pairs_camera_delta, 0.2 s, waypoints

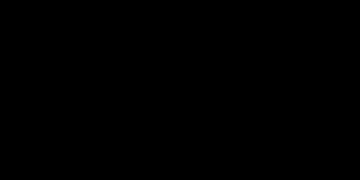R 46 18 244, 0 97 25, -97 -6 24, 83, tips 0 -49 96, 0 49 97. L -89 71 467, 50 24 83, 83 14 -54, 0, tips 0 -2 95, 0 -7 72. Camera 1351, 0 -97 -25

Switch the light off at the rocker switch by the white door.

R: rotation rx=+0.0 ry=+0.0 rz=+0.1 | L: position x=+4 y=-3 z=+5 rotation rx=+0.1 ry=+0.0 rz=-0.1 thumb thumb_x=+0 thumb_y=+2 thumb_z=+2 index index_x=+0 index_y=+0 index_z=+0
